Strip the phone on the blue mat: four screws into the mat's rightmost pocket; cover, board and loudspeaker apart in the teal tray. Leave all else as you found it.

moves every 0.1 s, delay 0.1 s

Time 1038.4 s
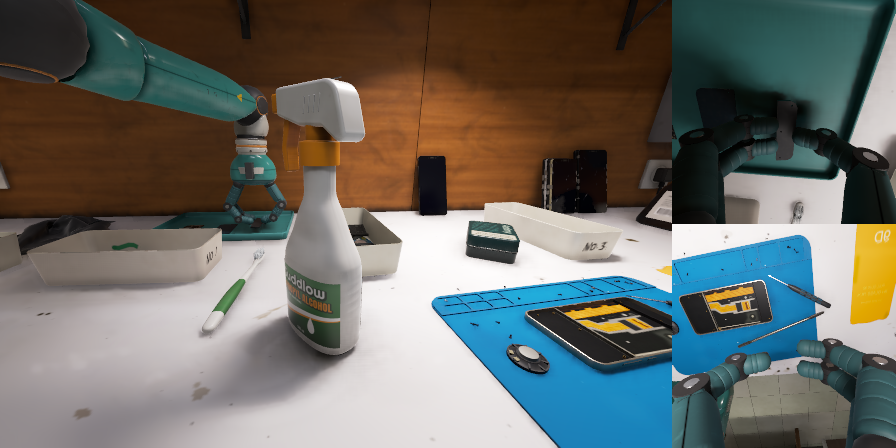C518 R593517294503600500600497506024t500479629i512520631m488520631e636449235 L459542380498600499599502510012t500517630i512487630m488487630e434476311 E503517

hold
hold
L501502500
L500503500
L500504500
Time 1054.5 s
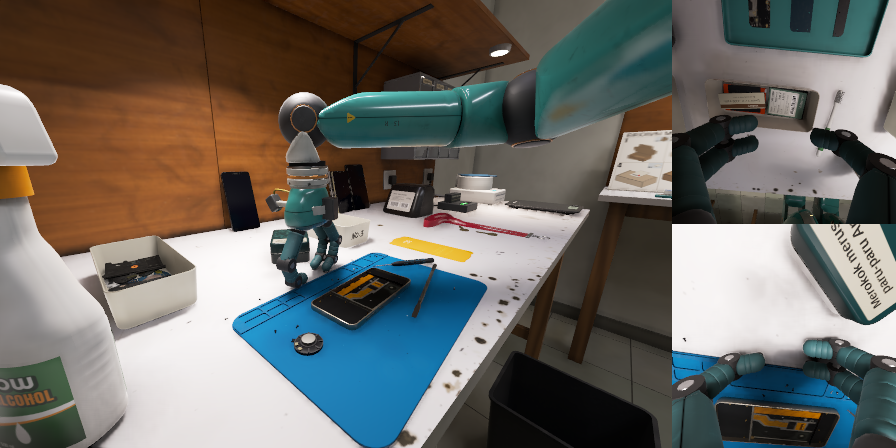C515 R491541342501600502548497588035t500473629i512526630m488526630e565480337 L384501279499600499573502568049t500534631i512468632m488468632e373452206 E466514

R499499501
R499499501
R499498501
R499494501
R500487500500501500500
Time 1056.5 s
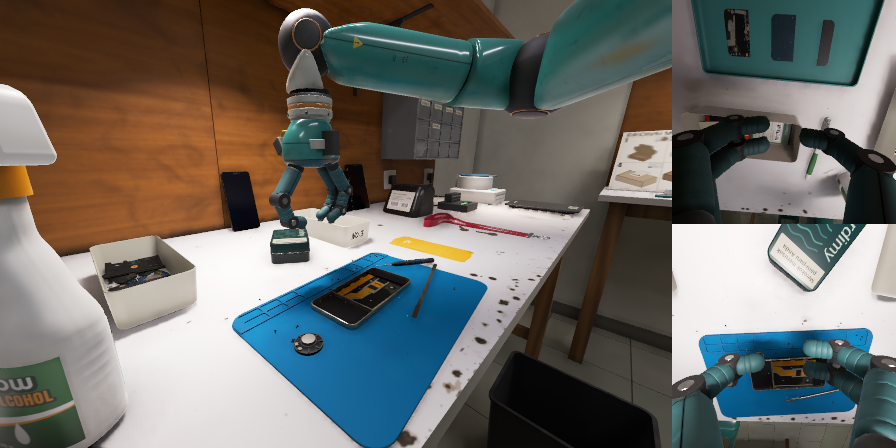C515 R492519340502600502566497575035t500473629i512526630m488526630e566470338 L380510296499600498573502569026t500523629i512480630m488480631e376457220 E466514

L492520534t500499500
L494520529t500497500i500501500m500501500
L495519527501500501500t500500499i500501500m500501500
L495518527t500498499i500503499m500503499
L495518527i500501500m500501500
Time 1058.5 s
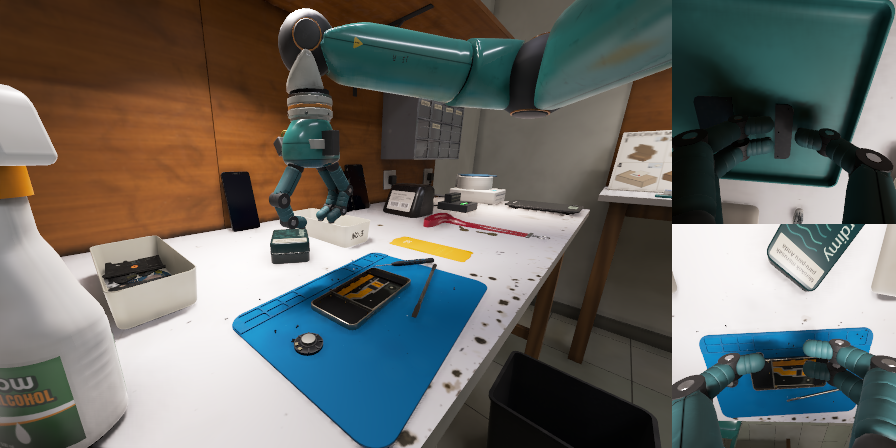C515 R492519340502600502567497575035t500473629i512526630m488526630e566470338 L374539324498600499573502568019t500519630i512482630m488482630e401473255 E466514

hold
L499502500
L499503500
L500504500
L500504500
L500505500
L500504500
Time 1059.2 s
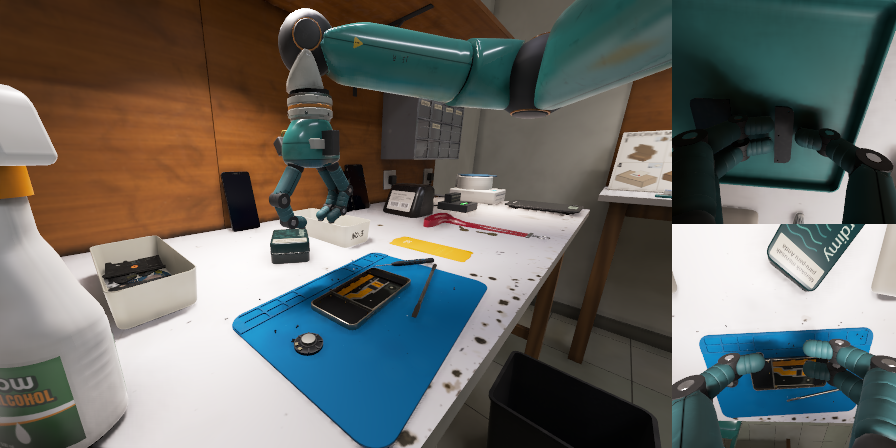C515 R492519340502600502567497575035t500473629i512526630m488526630e566470338 L374540324498600499573502568019t500519630i512482630m488482630e401473255 E466514

L500504500
L500500500
hold
Lt500501501
hold
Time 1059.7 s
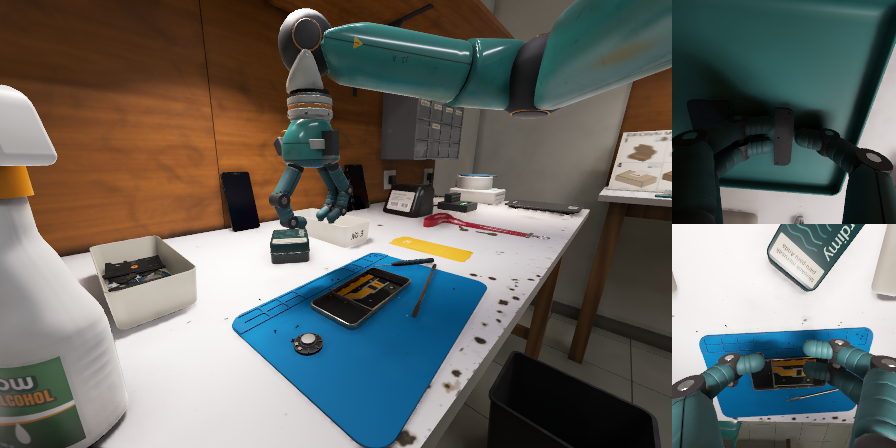C515 R492519340502600502567497575035t500473629i512526630m488526630e566470338 L374541324498600499573502568019t500519629i512482630m488482630e402474255 E466514

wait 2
Lt500495500i500504500m500504500
hold
Li500504500m500504500
Lt500497500i500504500m500504500
Lt500500499i500501500m500501500
Lt500499498i500502499m500501499
L500502500
Lt500497499i500502499m500502499
hold
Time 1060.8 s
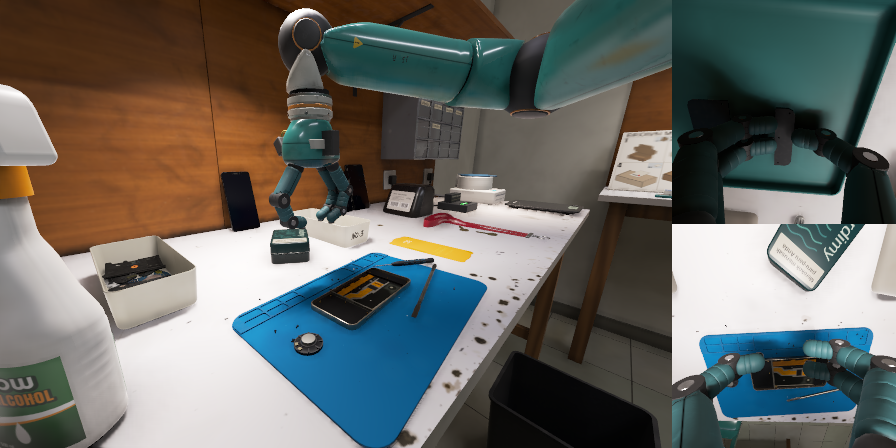C515 R492519340501600502567497575035t500473629i512526630m488526630e566470338 L374541324498600499573502568013t500515629i512486630m488486630e402474256 E466514

hold
hold
Lt500498499
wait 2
L500498500
L500494500
L500486500
L500481500
L500486500
hold
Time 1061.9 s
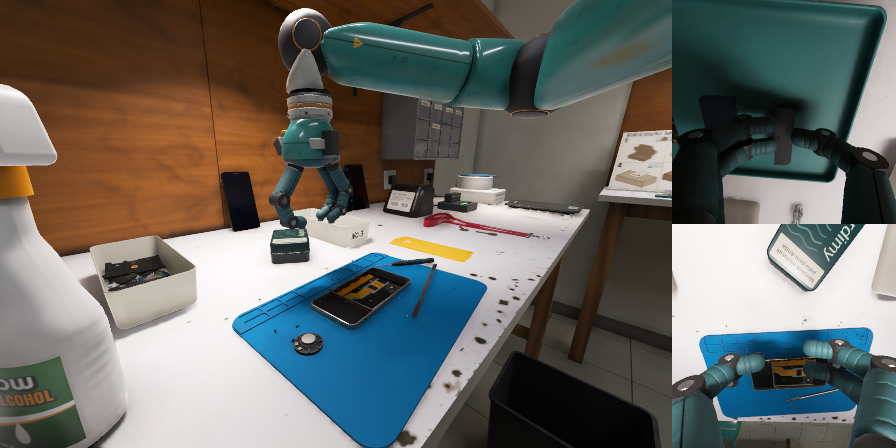C515 R492519340502600502567497575035t500473629i512526630m488526630e566470338 L374536324498600499573503568013t500515629i512486630m488486630e400471255 E466514

hold
L500500500
L501498499
L504490491
L507482482
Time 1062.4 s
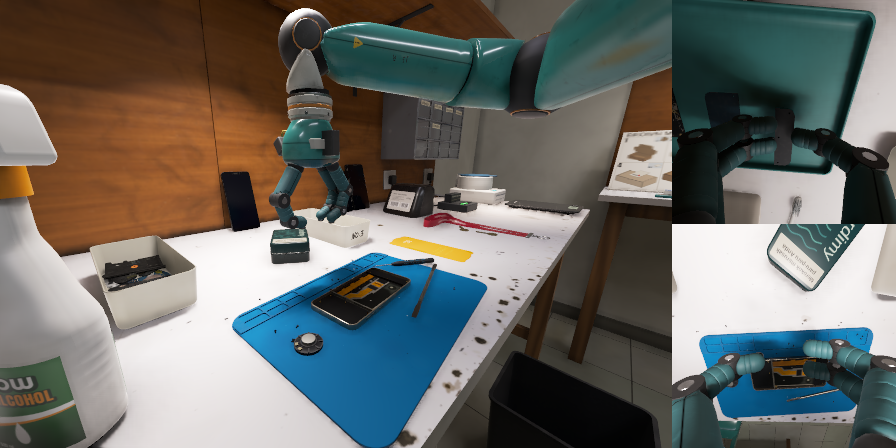C515 R492519340502600502567497575035t500473629i512526630m488526630e566470338 L374534324498600499573503568013t500515629i512486630m488486630e399470254 E466514

L509477477
L512475475
L512474474
L512473473
L511474469
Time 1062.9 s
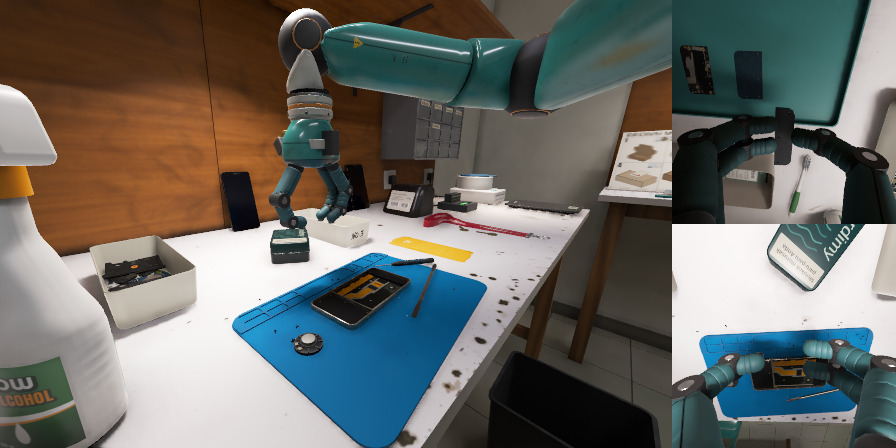C515 R492519340501600502567497575035t500473629i512526630m488526630e566470338 L379520311497600499573503568013t500515629i512486630m488486630e384464237 E466514

L511475463
L511476458
L511476457
L511476457499500498500
L511476457
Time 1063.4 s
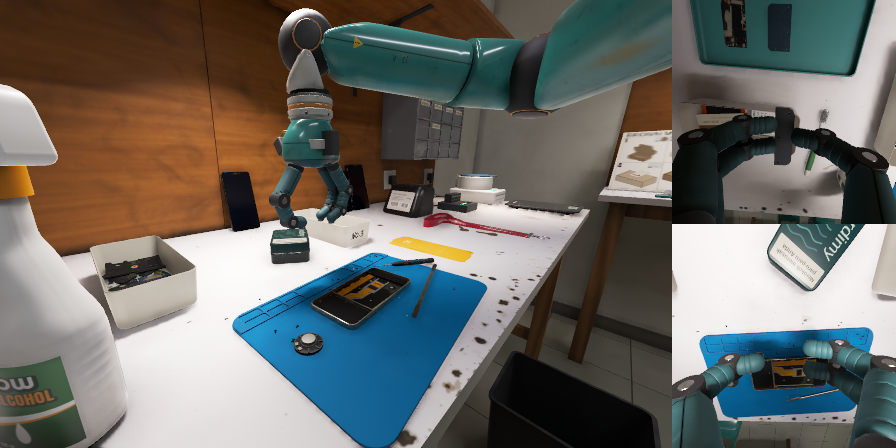C515 R492519340501600502567497575035t500473629i512526630m488526630e566470338 L385507290497600499573503568013t500515629i512486630m488486630e375457218 E466514

L511476457
L511476457
L511476457
L511476458
L517473464499504499500
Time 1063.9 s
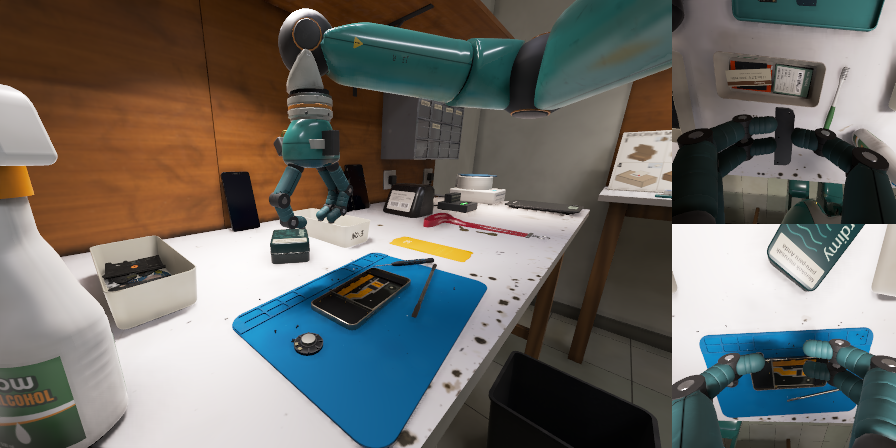C515 R492519340501600502567497575035t500473629i512526630m488526630e566470338 L391494266498600499573502568013t500515629i512486630m488486630e372450197 E466514

L526469473499512499500
L532466479499517499500e504484493
L533465481499518499500
L533464481500518499500
L533465481500519498500
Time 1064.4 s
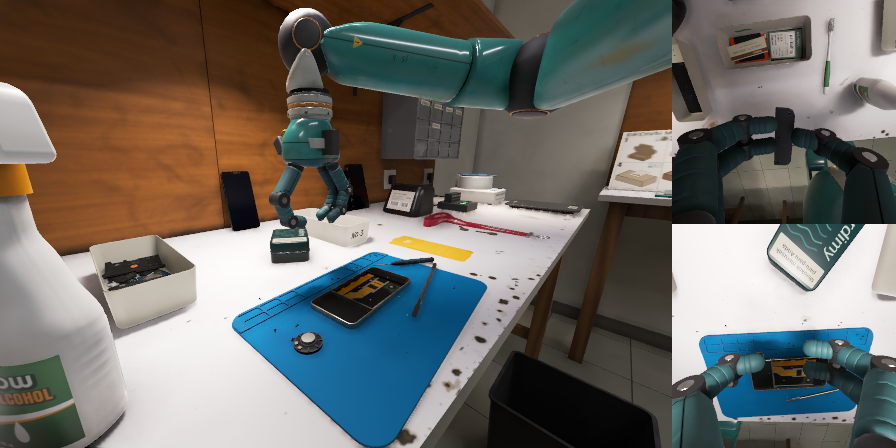C515 R492519340502600502567497575035t500473629i512526630m488526630e566470338 L406476252497600499588503548013t500515629i512486630m488486630e374442188 E466514

L525474486499514498500
L511488494499507499500
L502497500
hold
Lt500498500i500503498
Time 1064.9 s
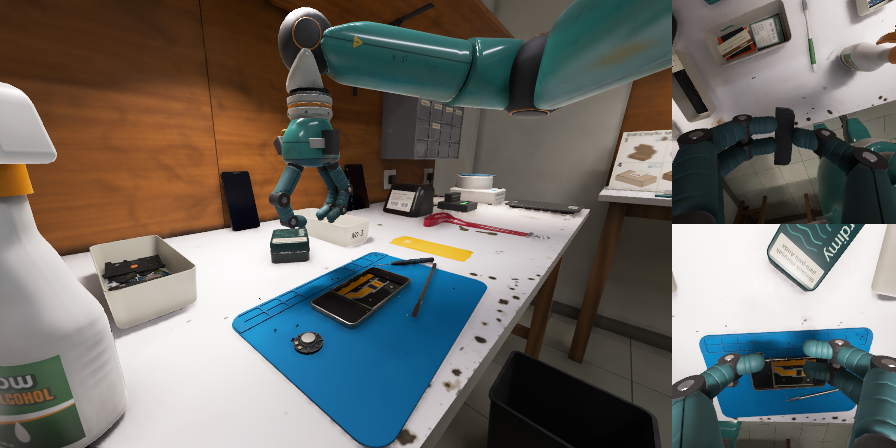C515 R492519340502600502567497575035t500473629i512526630m488526630e566470338 L414468247498600499594502533013t500515629i512486630m488486630e375438190 E466514

hold
hold
L501500501
hold
hold
